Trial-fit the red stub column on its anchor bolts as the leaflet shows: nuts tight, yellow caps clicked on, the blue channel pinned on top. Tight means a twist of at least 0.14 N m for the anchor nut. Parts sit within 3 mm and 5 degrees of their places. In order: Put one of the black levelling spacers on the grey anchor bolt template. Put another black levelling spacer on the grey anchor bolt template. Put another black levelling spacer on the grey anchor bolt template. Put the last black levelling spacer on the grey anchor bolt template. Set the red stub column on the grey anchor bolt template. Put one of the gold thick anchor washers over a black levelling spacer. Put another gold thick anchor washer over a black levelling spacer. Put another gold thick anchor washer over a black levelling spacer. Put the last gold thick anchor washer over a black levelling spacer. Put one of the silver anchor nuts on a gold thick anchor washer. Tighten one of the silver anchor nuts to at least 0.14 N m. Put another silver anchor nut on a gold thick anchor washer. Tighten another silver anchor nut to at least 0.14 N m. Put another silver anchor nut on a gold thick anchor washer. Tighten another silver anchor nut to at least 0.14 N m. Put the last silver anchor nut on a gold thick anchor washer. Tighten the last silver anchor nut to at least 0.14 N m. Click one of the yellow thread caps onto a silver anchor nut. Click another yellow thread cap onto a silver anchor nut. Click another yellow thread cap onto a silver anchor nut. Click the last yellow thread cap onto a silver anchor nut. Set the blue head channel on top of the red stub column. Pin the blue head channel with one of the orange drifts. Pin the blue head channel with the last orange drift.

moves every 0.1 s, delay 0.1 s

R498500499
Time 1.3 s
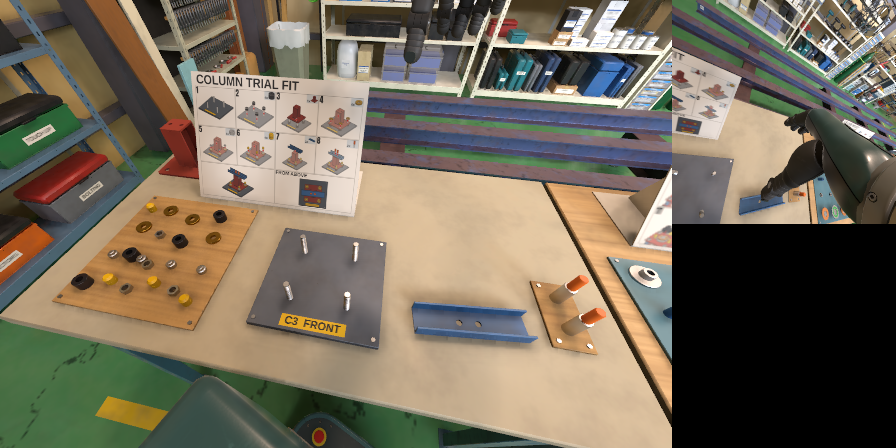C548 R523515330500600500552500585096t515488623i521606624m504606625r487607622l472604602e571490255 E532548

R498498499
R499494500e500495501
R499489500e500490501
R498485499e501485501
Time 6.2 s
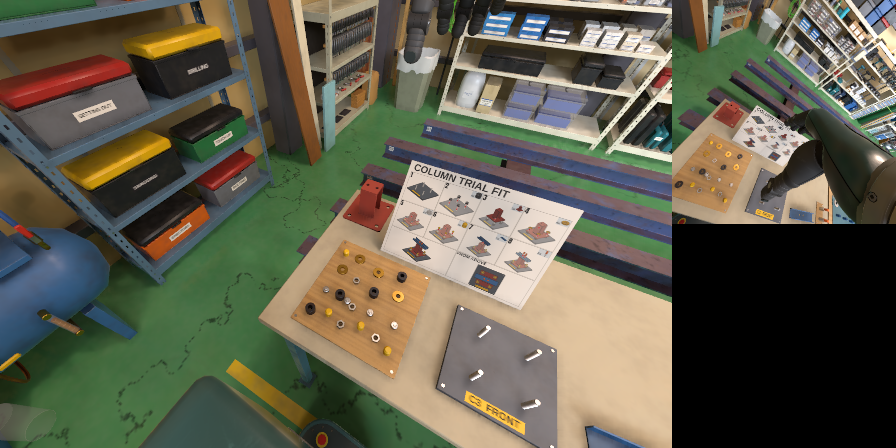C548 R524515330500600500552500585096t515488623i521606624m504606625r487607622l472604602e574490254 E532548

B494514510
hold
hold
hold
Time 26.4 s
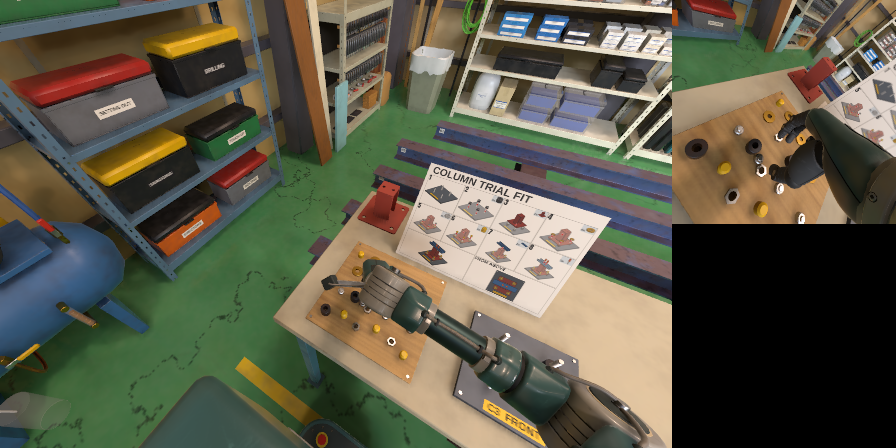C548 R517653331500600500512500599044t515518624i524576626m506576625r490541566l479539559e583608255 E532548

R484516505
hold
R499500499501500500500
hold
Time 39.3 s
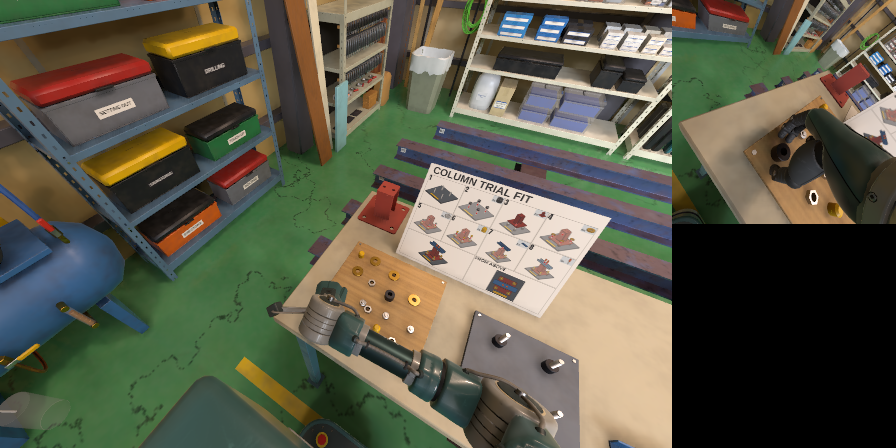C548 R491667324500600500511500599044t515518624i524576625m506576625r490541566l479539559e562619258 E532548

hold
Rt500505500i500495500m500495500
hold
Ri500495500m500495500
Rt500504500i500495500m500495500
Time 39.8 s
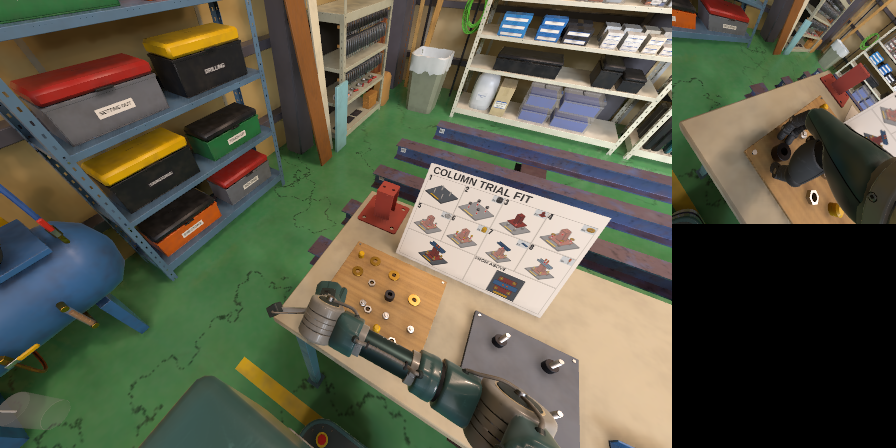C548 R491667324500600500511500599035t515522624i524572625m506572625r490541566l479539559e562619258 E532548

Ri500495500m500495500
Rt500504500i500495500m500495500
Rt500504500i500495500m500495500
Rt500504500i500495500m500495500
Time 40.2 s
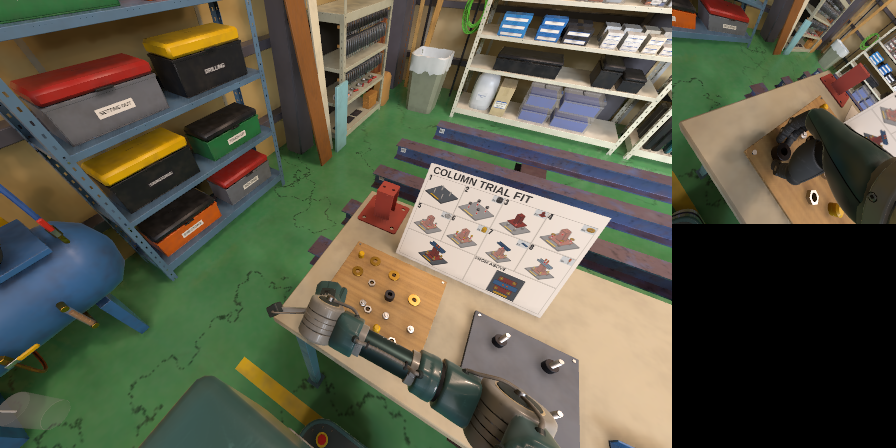C548 R491667324500600500511500599026t515526624i524566625m506566625r490541566l479539559e562619258 E532548

Rt500499500i500495500m500499500
Ri500494500
Rt500504499i499499499m500497499
Rt501510498i499499499m500495498r500500498l500500499
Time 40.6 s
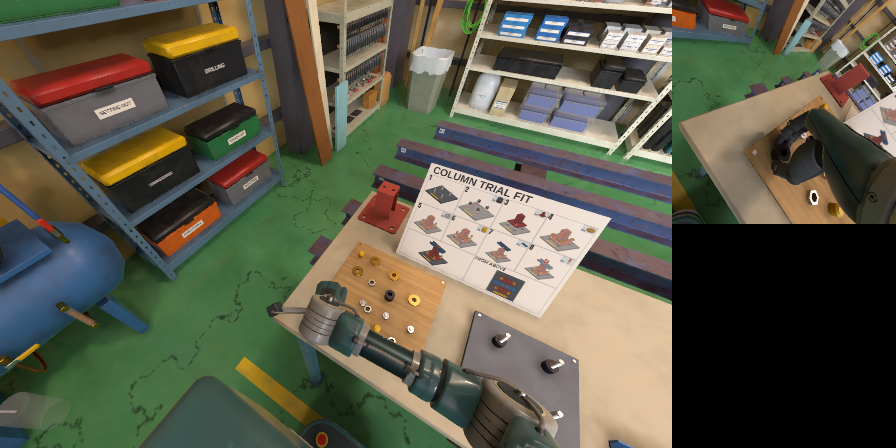C548 R491667324500600500511500599023t515525624i524561626m506565626r490541566l479539559e562619258 E532548

Rr500500497l500500497
Ri500497499
Rt500508498r500500497l501500497
Rr500500497
Rm500495498l501501498
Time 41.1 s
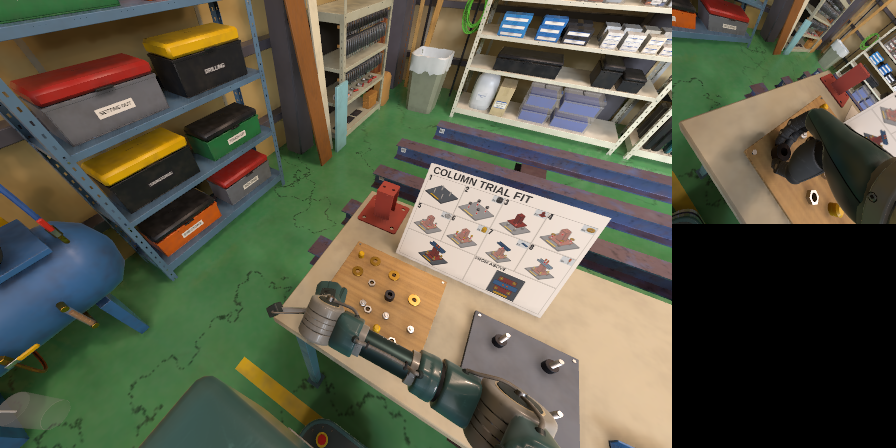C548 R491667324500600500511500599021t515527624i524562625m506564625r490541563l479539556e562619258 E532548

Rr500500497l500501498
hold
R499496499r500501497l500500498
R499489499
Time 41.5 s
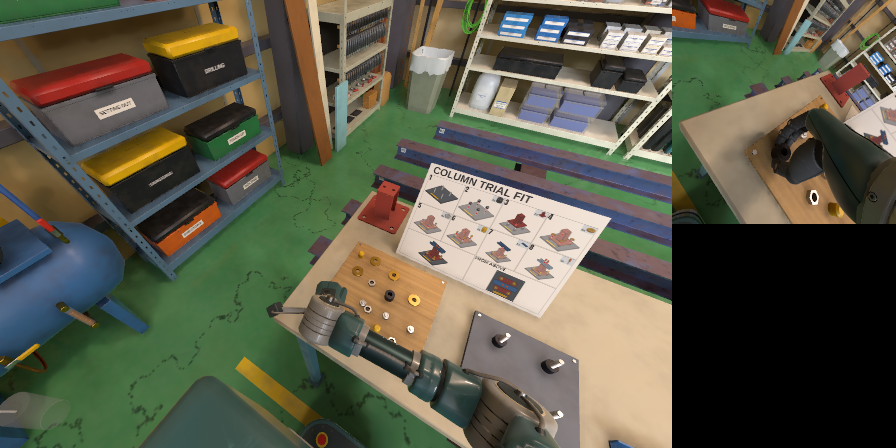C548 R491667324500600500511500599020t515527624i524561625m506564625r490540560l479541554e562619258 E532548

R504481498e507493505
R511474494r500501498l500501499e515491503
R523472489500501500500e524491496
R535474483t500509498l500501499e534491487
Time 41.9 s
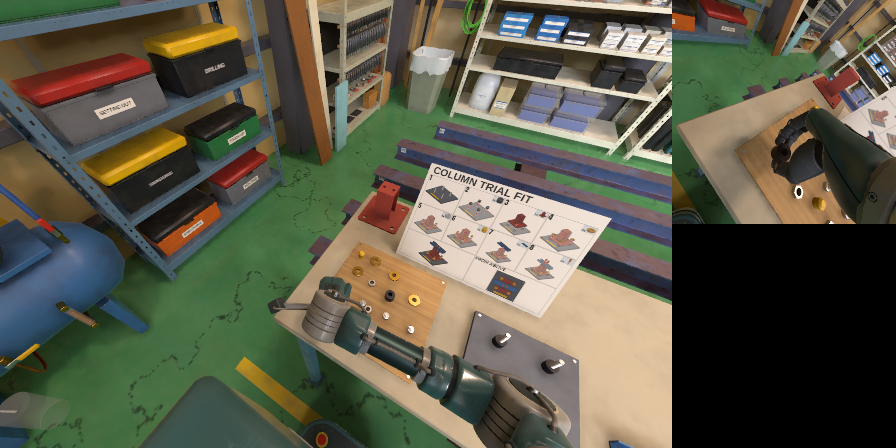C548 R495658322500600501511499599020t515527624i524561625m506564625r490542557l478541552e565617259 E532548

R543478479500501500500t500510498i499497499m500494498r500501499e540490480
R546482477t500511498i499496499e542489474
R548485477500502499500m500493498e542487470
R548487477t500511497e540484466
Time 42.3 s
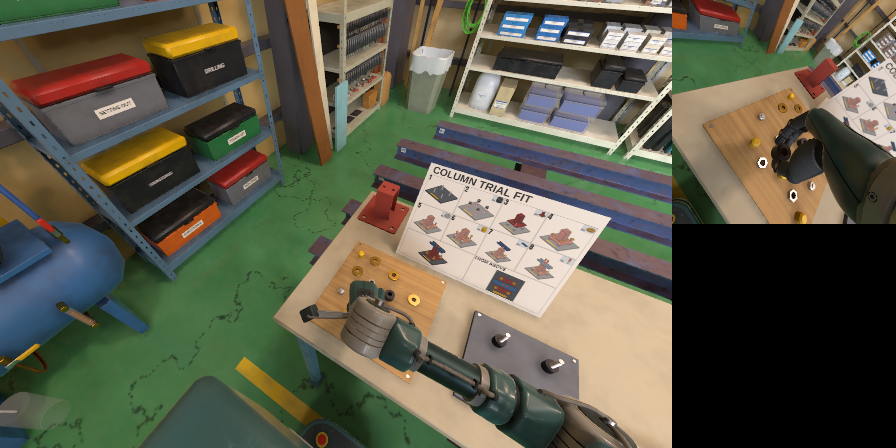C548 R513649314499600501513499599020t515528624i524561625m506564626r490543556l478542551e581613250 E532548

R547490477499501500500e539482462
R547492477499501500500e537479459
R548493477500502500500e535476456
R548493477500502500500
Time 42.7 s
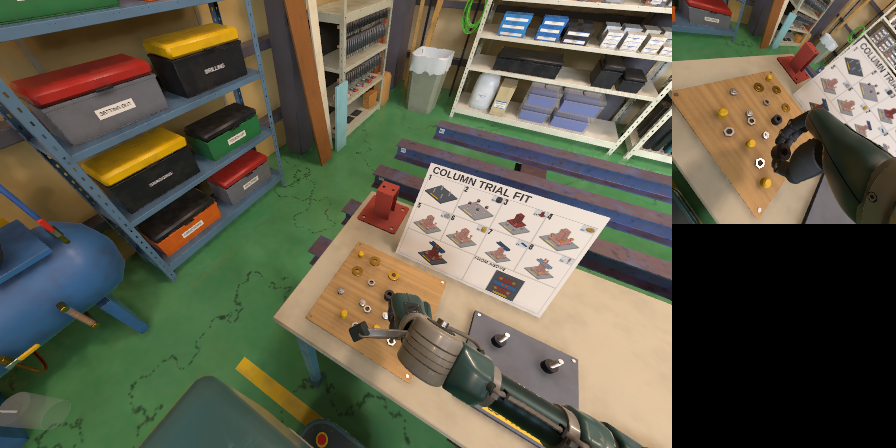C548 R535645304500600501515499599020t515528624i524562625m506564626r490543556l478542551e598605234 E532548

R548494477
R548496477500501499500
R548498476499502499500
R548499476499502500500e515461449
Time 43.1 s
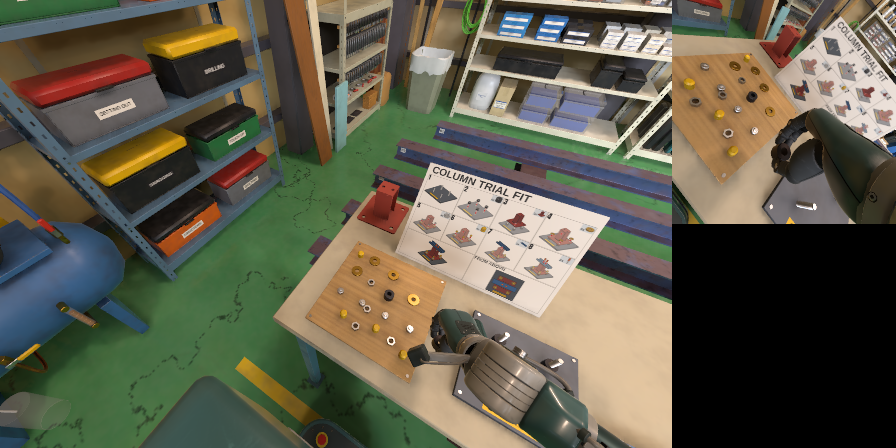C548 R556643294500600501517499598020t515528624i524562625m506564626r490543556l478542551e610593213 E532548

R548500477
R548503477500501500500
R543510479
R534518483500501500500
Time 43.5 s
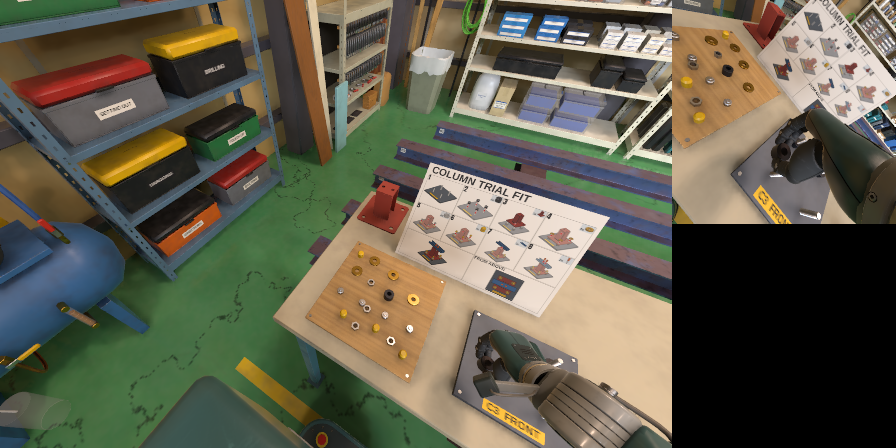C548 R578645284500600500519500598020t515528624i524562625m506564626r490543556l478542551e614577192 E532548

R521518489
R508509496
R501502499
hold
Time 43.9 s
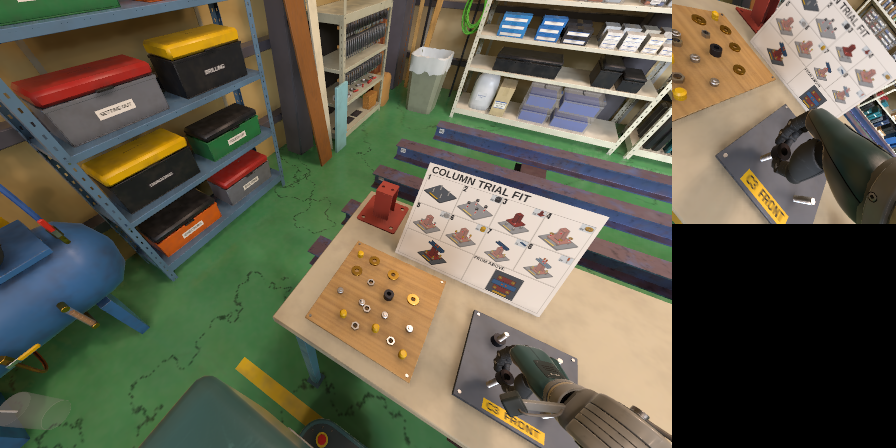C548 R585650281499600500520500598020t515528624i524562625m506564626r490543556l478542551e613573185 E532548

hold
R497501500501500497500
R497503500502500496500
R497504500501500497500
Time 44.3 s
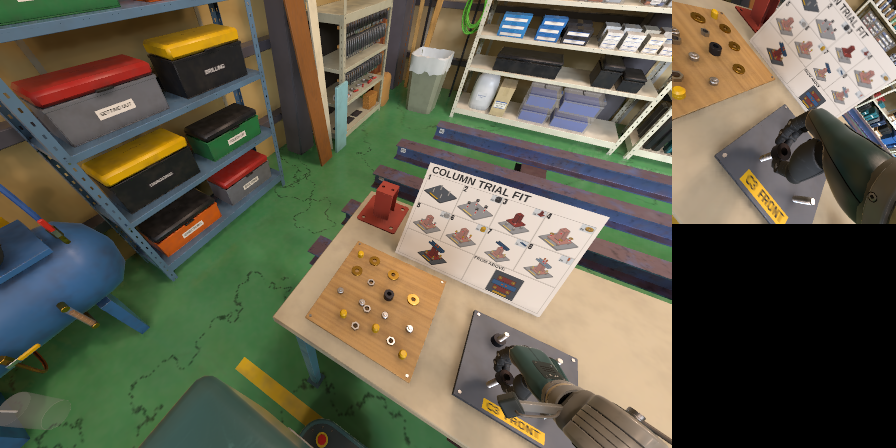C548 R585651281502600501519498598020t515528624i524562625m506564626r490543556l478542551e613573185 E532548

R498504500
R498505500t499510498m500492497
R498506499
R499511499
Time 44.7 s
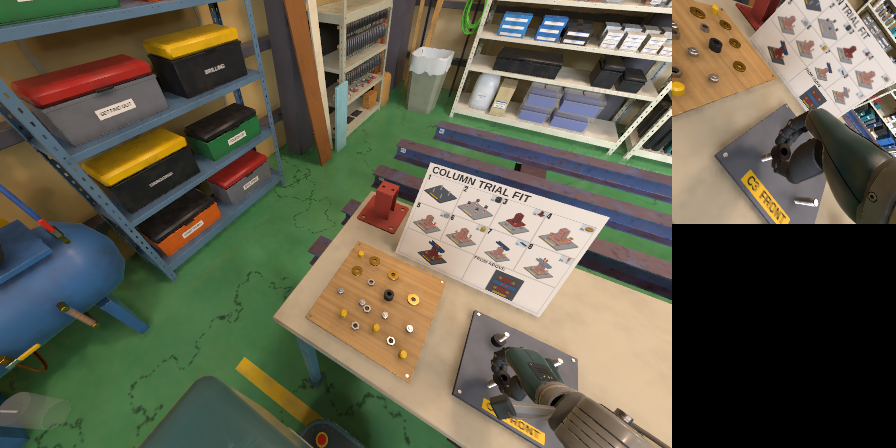C548 R585653281504600502520498598020t515528624i524561625m507564626r490543556l478542551e613575186 E532548

R499515499
R499517500
R498516500
R498515499
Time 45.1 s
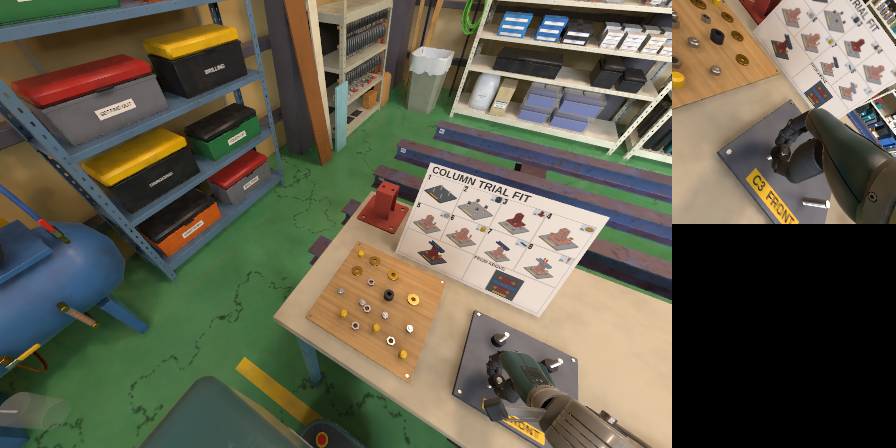C548 R585660281503600501520498598020t515527624i524561625m507564626r490543556l478542551e612578187 E532548

R499513499
R499511499
R498508500
hold
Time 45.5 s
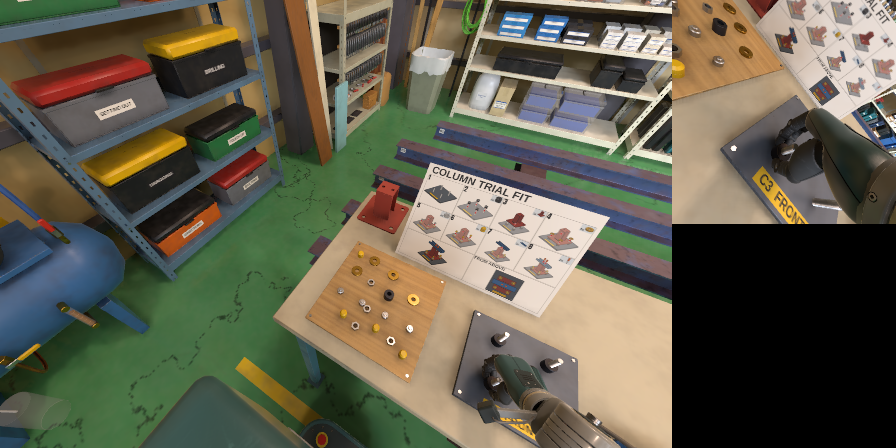C548 R585665281503600502520498598020t515528624i524561625m507564626r490543556l478542551e612581188 E532548

R499501499
hold
hold
Rt500508498i500498499m499494497
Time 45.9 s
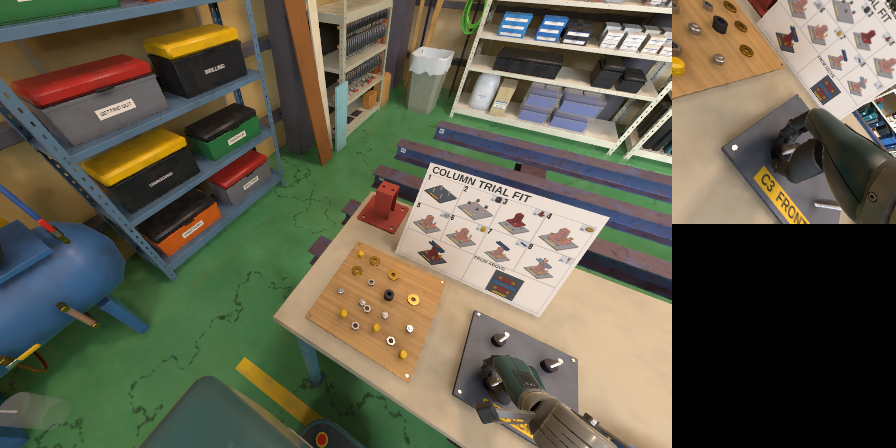C548 R585666281503600502520498598020t515528624i524561625m506564626r490543556l478542551e611582188 E532548

Rt500503499i500499500m500498499
Rt500499500i500501500m500501500
Rt500498500i500501500
Rt500498500i500502500m500502500
Rt500498500i500503500m500502500
Rt500495500i500508500m500506500r500499501l500499501
Rt500491500i499512500m500510500r500498504l500499504
Rt500493500l500499503
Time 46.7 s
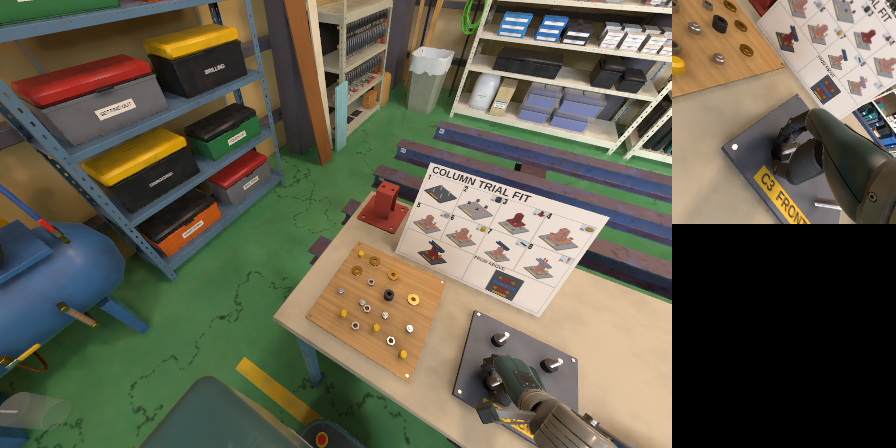C548 R585666280503600502520498598028t515524624i524566625m507568626r490542556l478541551e611582188 E532548

Rm500505499r500499507l501499505
Ri500502500l501499504
Rr500500504l501499504
Rr500500502l500500502
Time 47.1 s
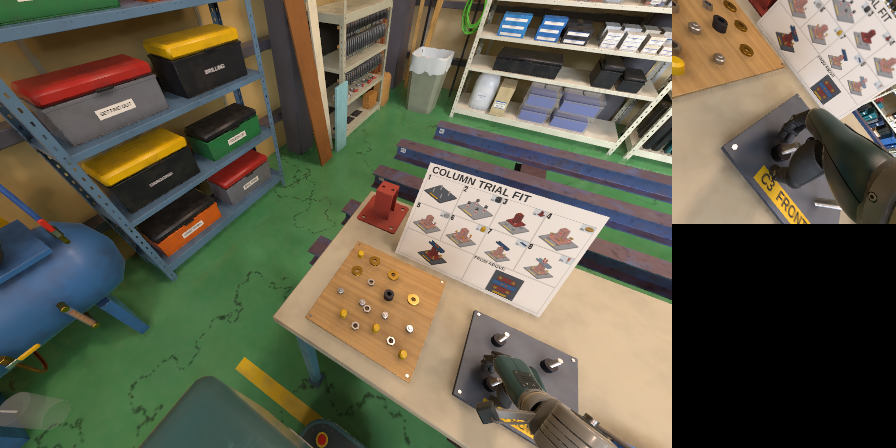C548 R585666280503600502520498598044t514517624i523576625m507577625r490540564l479540557e611582188 E532548

hold
Rl500500501
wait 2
R498479500
R497460502e506478495
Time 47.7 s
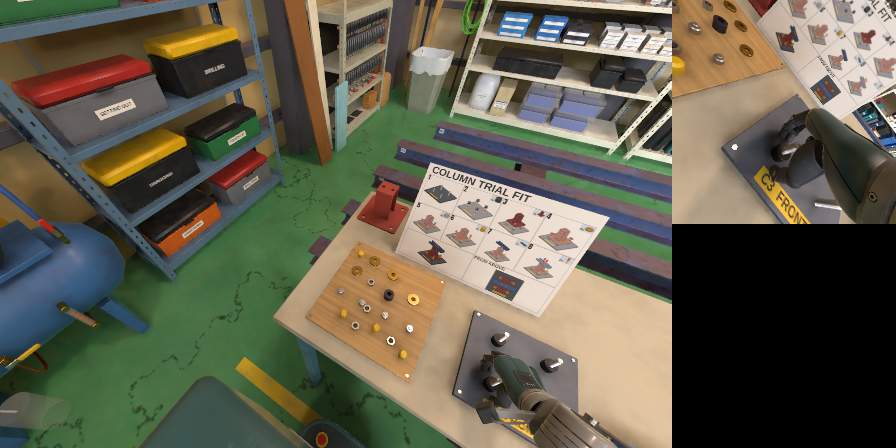C548 R585665280503600501520498598045t515517624i524576625m507577625r490540566l479539560e611582188 E532548

R488458512500499500500e506486505
R477467524500498500500e505502520
R468478534500497501500
R463488539499496501500
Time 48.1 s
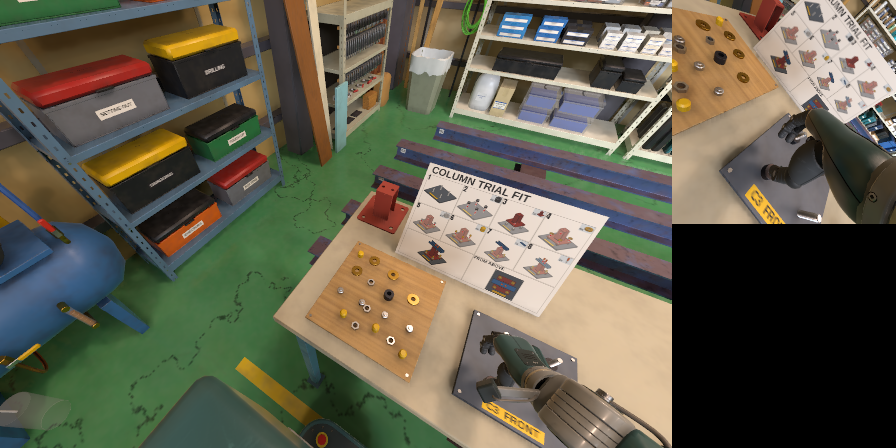C548 R579649288503600502518497598045t515517624i524576625m507577625r490540566l479539560e614578192 E532548

R462494541499495501500
R462497541500495500500
R461500540500495500500
R461501540500495501500e486518550
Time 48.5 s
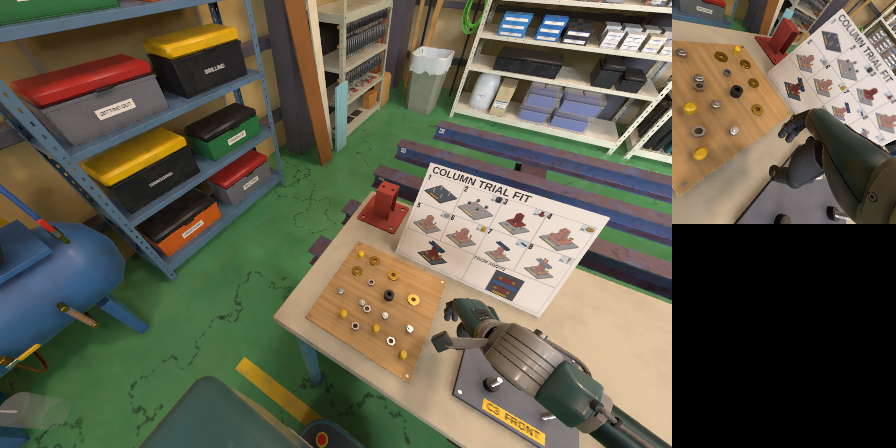C548 R563647305502600501511499599045t515517624i524576625m507577625r490540566l479539560e612589212 E532548

R461504540500494501500e484514549
R462506540500495501500e480513547
R462509540500496501500e476514544
R464512538501496500500e474513540
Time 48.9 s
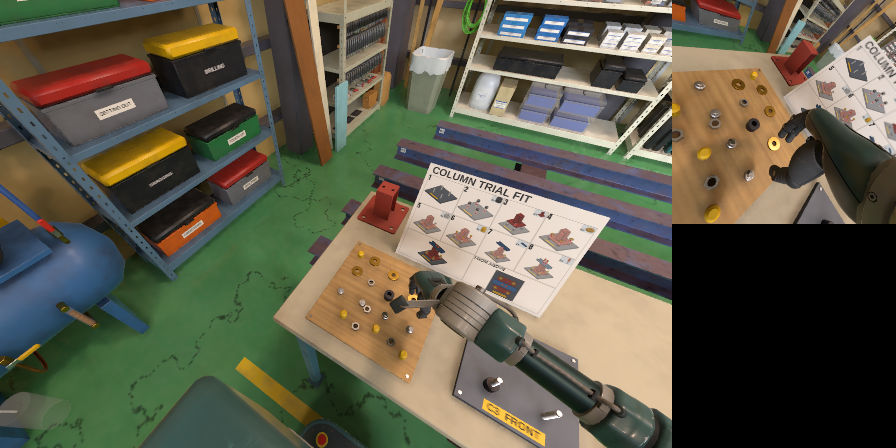C548 R547649322500600500503500600045t515517624i524576625m507577625r490540566l479539560e604597234 E532548

R471521530501496500500
R479526521
R489518509
R496506502
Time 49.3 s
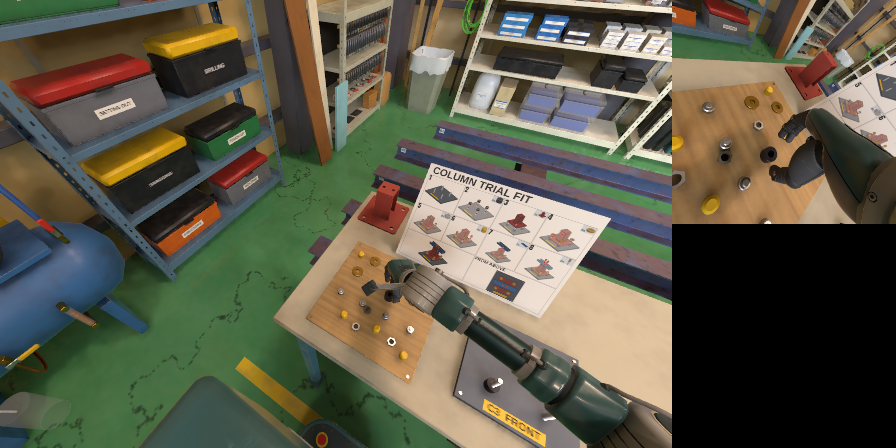C548 R536658334500600500498500600045t515517624i524576625m507577625r490540566l479539560e594603247 E532548

hold
R499500499500500500500
hold
R499501500
R499508500
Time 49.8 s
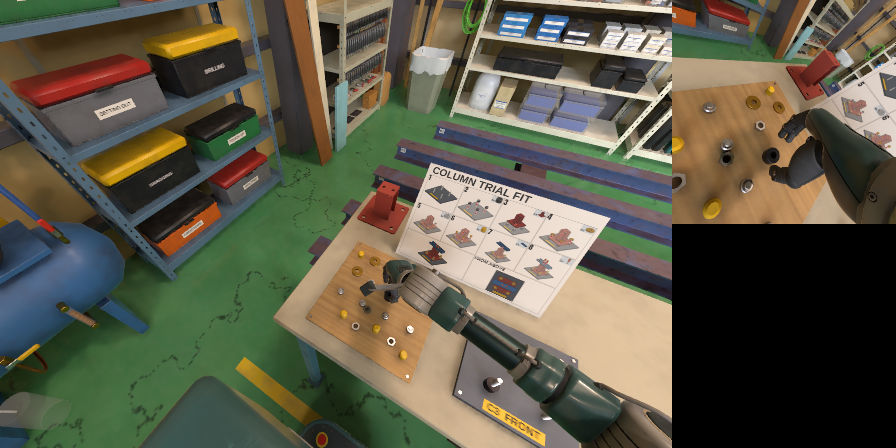C548 R535659334500600500499500600045t515517624i524576625m507577625r490540566l479539560e593604248 E532548

R499515499
R499516499
R499513499
R498511500
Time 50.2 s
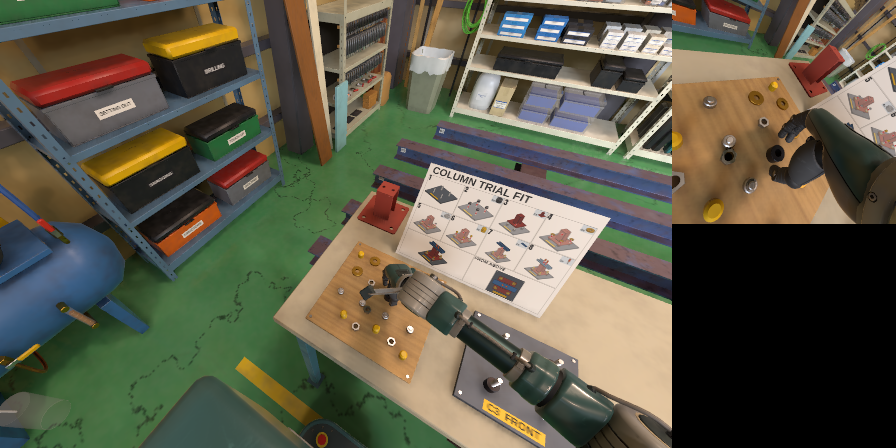C548 R536664334500600500499500600045t515517624i524576625m507577625r490540566l479539560e591606247 E532548

R498508500
R499504500
hold
hold
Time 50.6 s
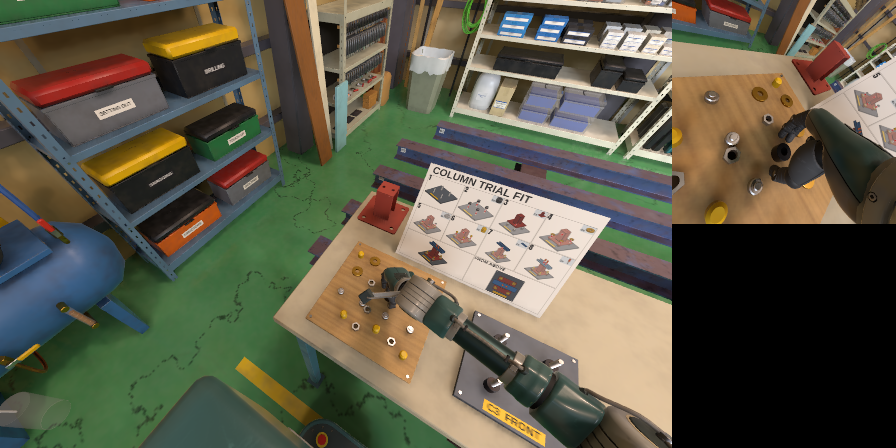C548 R535668334500600501499499600045t515517624i524576625m507577625r490540566l479539560e590607247 E532548

hold
Rt500503500i500497500m500498500
Rt500505500i500495500m500495500
Rt500505500i500495500
Rt500505500i500495500m500495500
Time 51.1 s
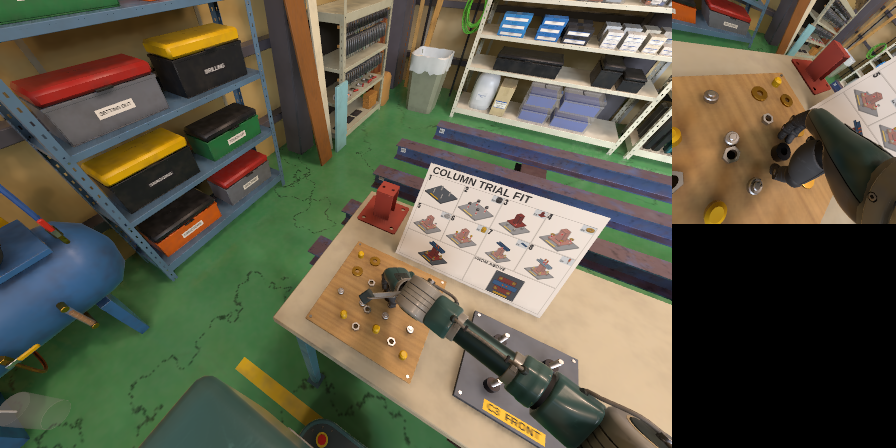C548 R536668334500600501499499600038t515520624i524573625m507574625r490540566l479539560e590607247 E532548

Rt500504500i500495500m500496500
Rt500504500i500495500m500496500
Rt500504500i500495500m500496500
Rt500504500i500495500m500496500
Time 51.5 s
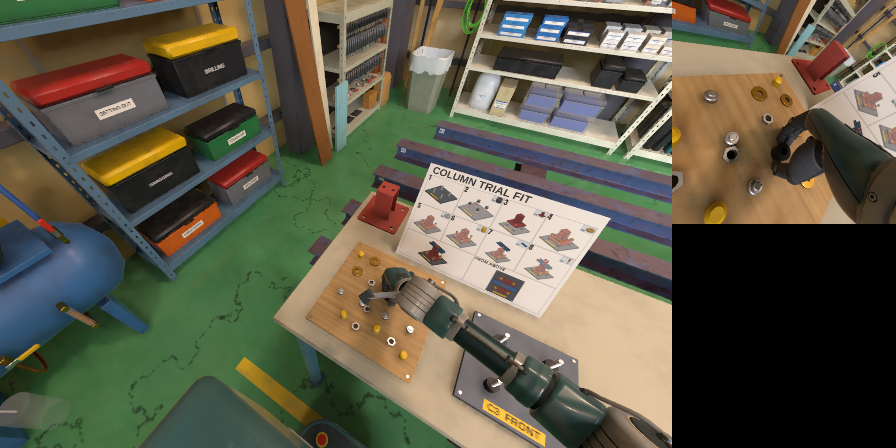C548 R536668334500600501499499600028t515525624i524567625m507568625r490540566l479539560e590607247 E532548

Rt500505500i500495500m500496500
Rt501500500i500499500m500495500
Rm500498500
Rt501506498i500497499
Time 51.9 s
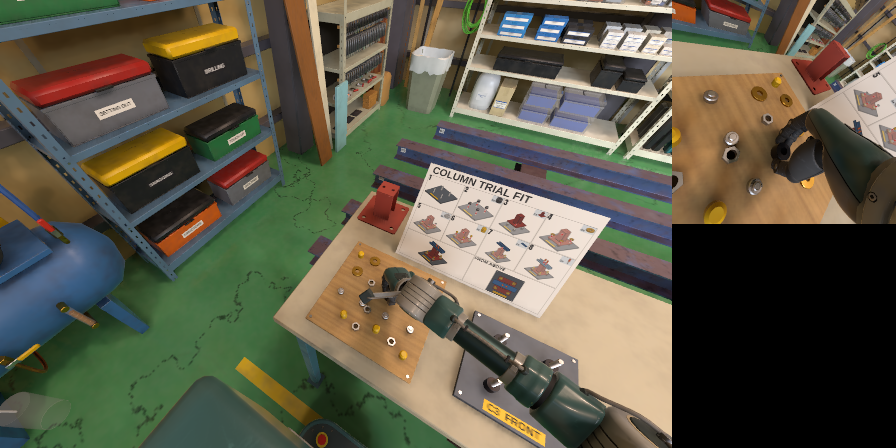C548 R536668334500600501499499600023t515526625i524564626m507564625r490540566l479539560e590607247 E532548

R498500499t500512498i499495499m500499499r500500497l500500497
Rt500508498i499496499m500500499l501500497
Rm500498499r500500497
Rt501507498i499495498m499497498r500500497l501501498
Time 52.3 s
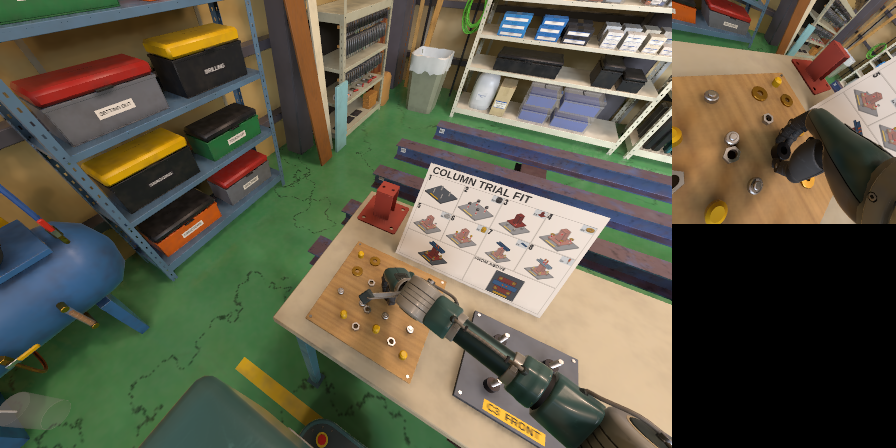C548 R536668334500600501499499600022t515528624i524564626m507565625r490540563l479539557e590607247 E532548

Rt501508498i499494498l500500498
Rm500497499r500500497l500500498
Ri500495499r500500497l500500498
R499498500
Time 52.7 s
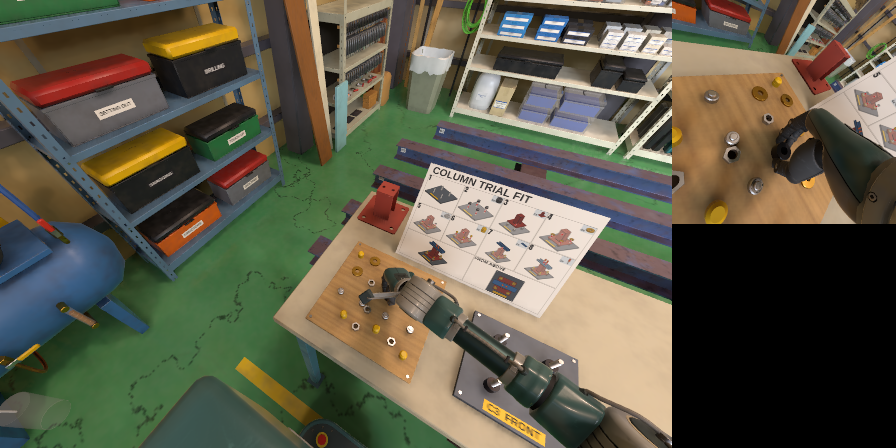C548 R535668334500600501499499600021t515528624i523564625m506565624r490540560l479540555e590607246 E532548

R499493500r500501498l500501498
R500486499
R506480493e513488497
R514478486r499501499l500501499
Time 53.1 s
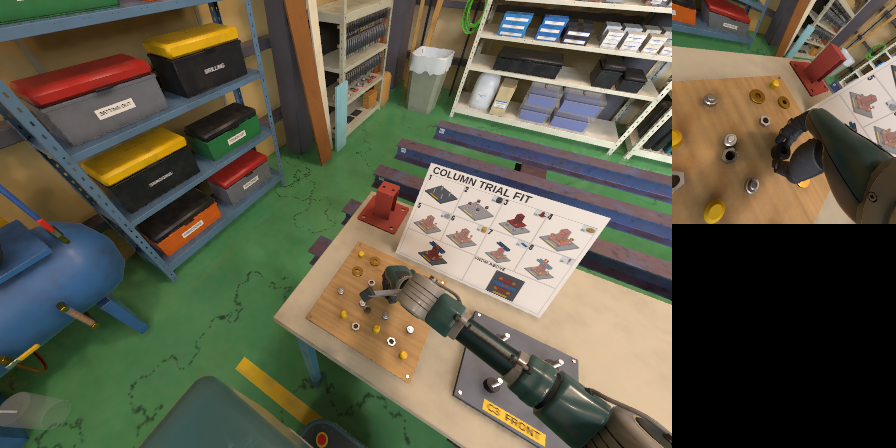C548 R536664334500600501499499600021t515528624i524564626m507565625r490541558l479541552e591606246 E532548

R523479476499501500500
R531481469499503500500t501510498i499494498m500496499l500501499
R534483466500503500500t501511498i498493498r500501499
R535486465500503500500t501511497m500495498e525481460
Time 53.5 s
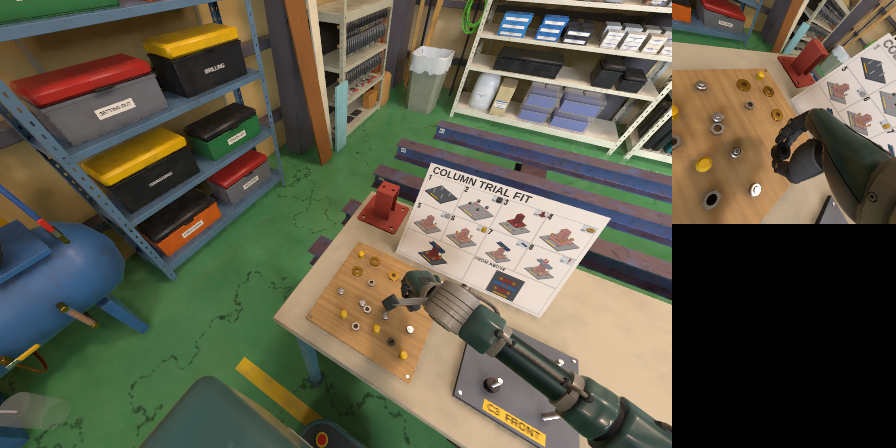C548 R548655323500600500501500600021t515528624i524563625m507565625r490542557l478542551e601600237 E532548

R535487465500503500500r500501499e523478458
R536488465499503500500i499493498e520477456
R536490465499504500500e516476455
R536491465500504500500e513473454
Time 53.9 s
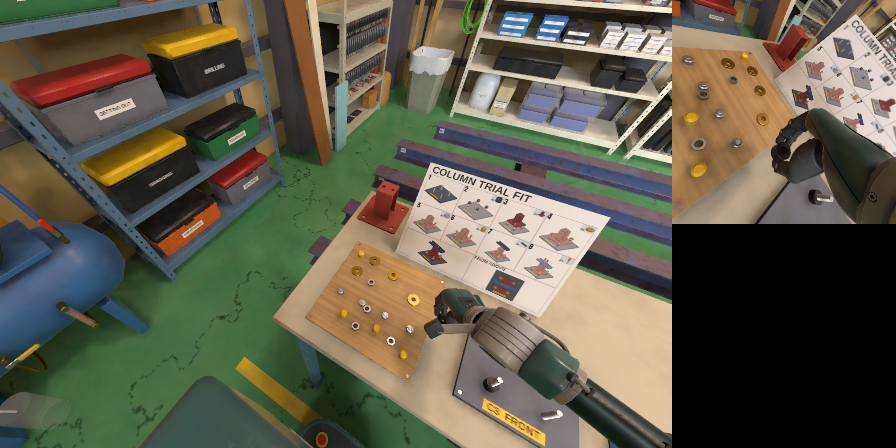C548 R564649308500600500506500600021t515528624i524563625m507564625r490543556l478542551e610591219 E532548

R536491465500504500500
R536492464500504500500
R536493464500503500500
R536494464499503499500
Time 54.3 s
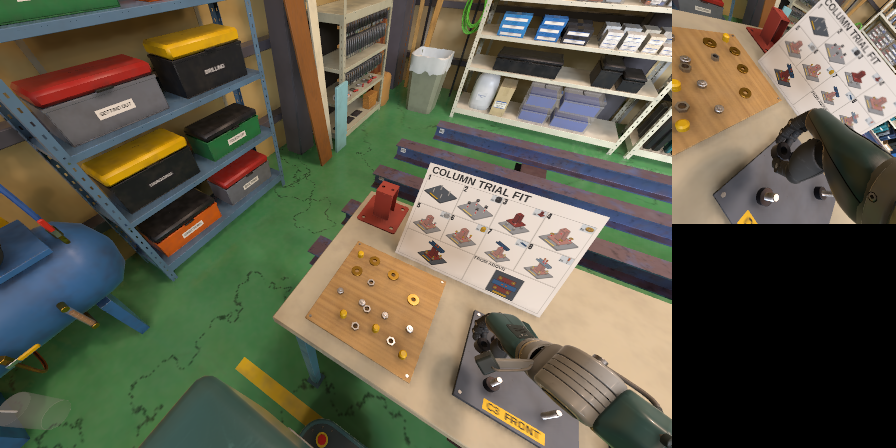C548 R580646293499600501512499599021t515528624i524563625m507564625r490543556l478542551e615580199 E532548

R536495465499504500500
R537497465500504500500
R537499464
R535503465500502500500
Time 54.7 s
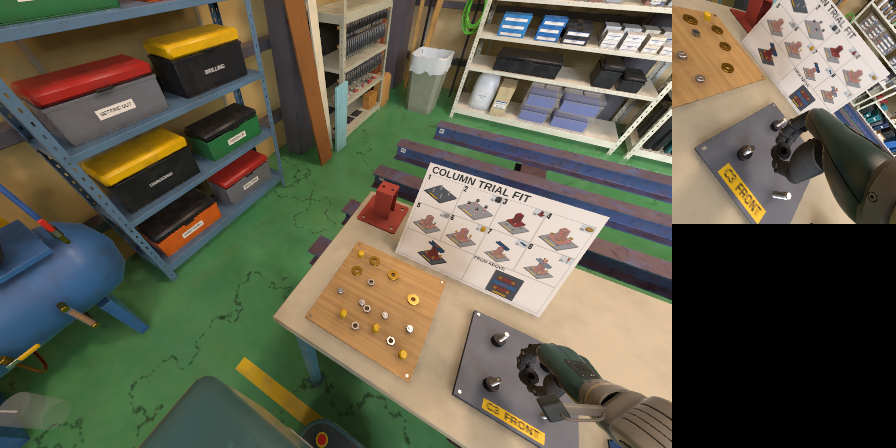C548 R597645278500600501517499599021t515528624i524563625m507564625r490543556l478542551e613567181 E532548

R529511471500502500500
R521518479500502500500
R511513489
R502504496
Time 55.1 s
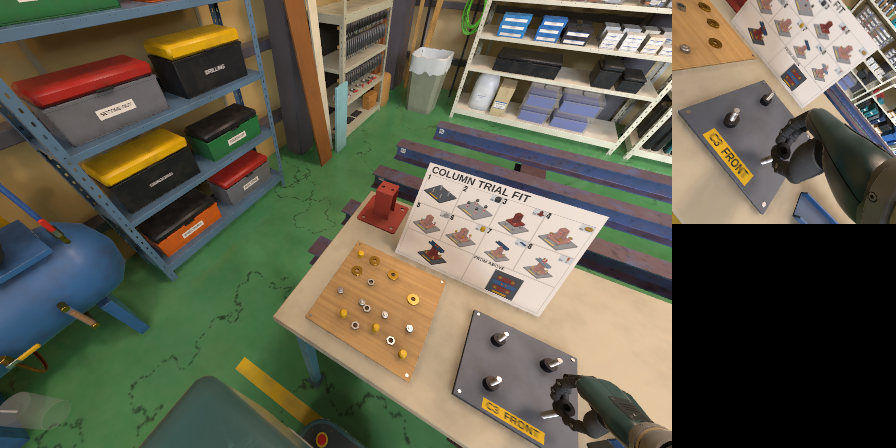C548 R608650267499600501520499598021t515528624i524563625m507564625r490543556l478542551e610559172 E532548

hold
hold
R498501500
R499504500501500500500
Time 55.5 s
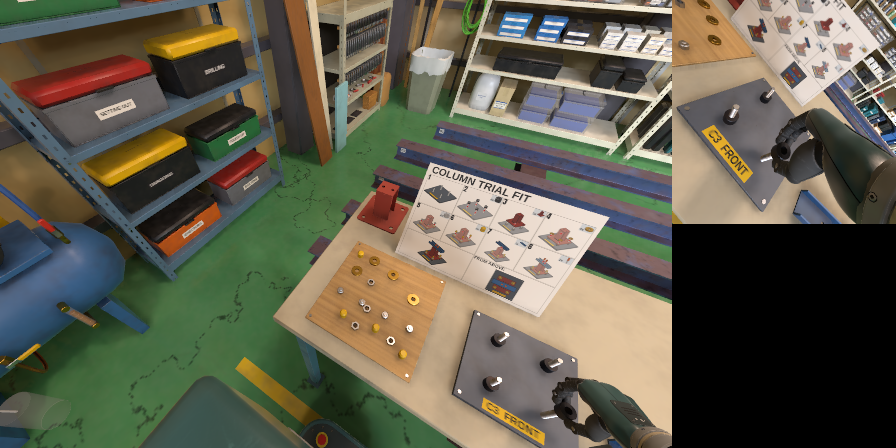C548 R609651266500600501520499598021t515528624i524563625m507564625r490543556l478542551e610559172 E532548

R499505500502500500500
R498504500
R498505500
R498506499
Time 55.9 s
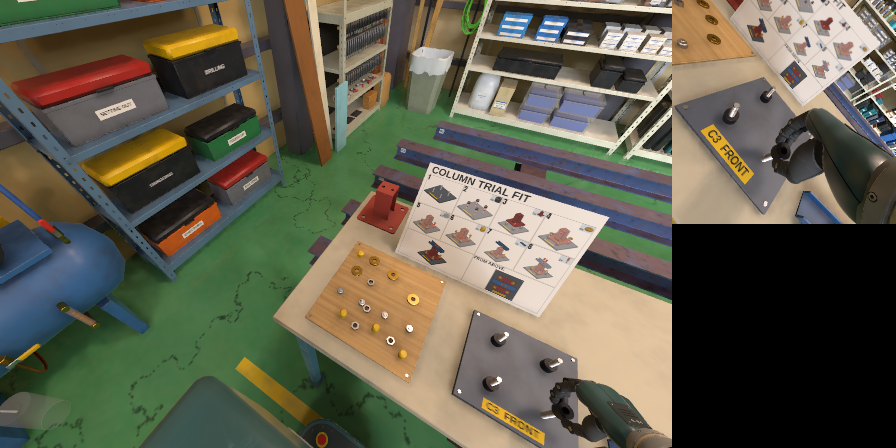C548 R609653267499600503520498598021t515528624i524563625m507564625r490543556l478542551e610559172 E532548

R498511499
R498515499
R499517500
R499516500
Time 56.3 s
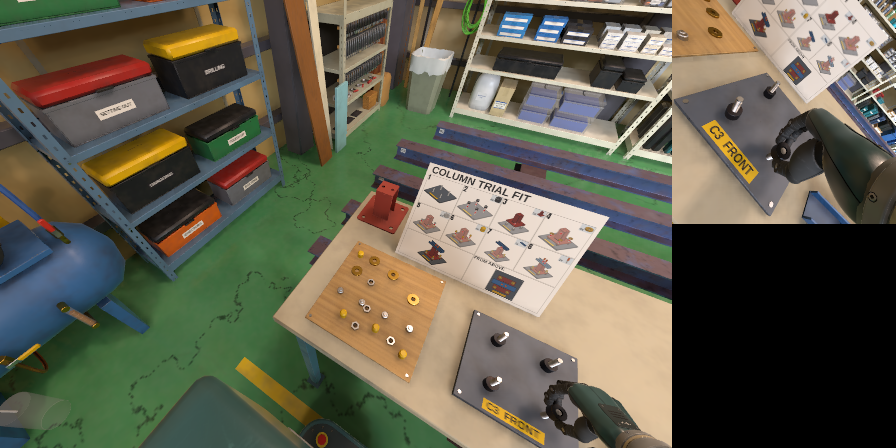C548 R609658266499600502520498598021t515528624i524563625m507564625r490543556l478542551e610562174 E532548

R498514499
R498512499
R498511500
R498508500
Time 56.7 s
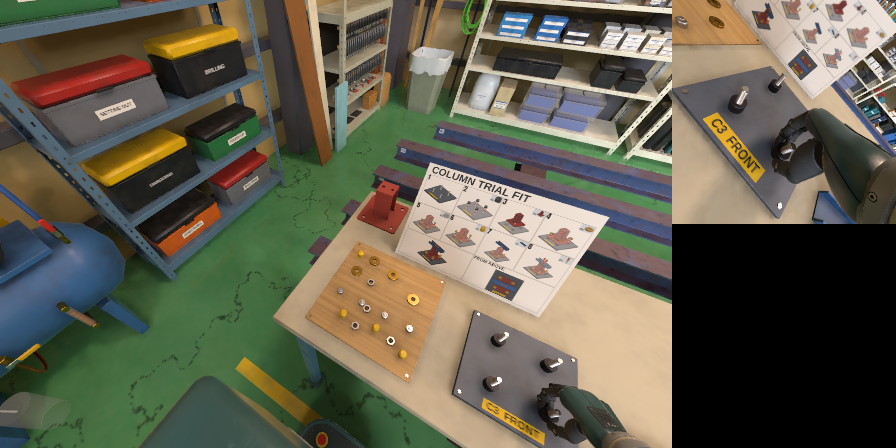C548 R609665266499600502520498598021t515528624i524563625m507564625r490543556l478542551e611566176 E532548

R499504500
hold
hold
hold
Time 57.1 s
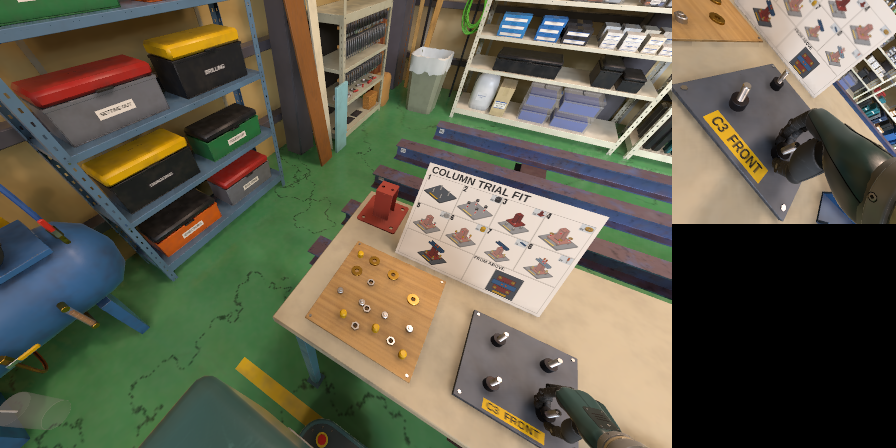C548 R609666267499600502520498598021t515528624i524563625m507564625r490543556l478542551e611567177 E532548

R498500499t501506499i500496499m500498499
Rt499500500i500499500m500499500
Rt500499500i500501500m500501500
Rt500498500i500502500m500502500
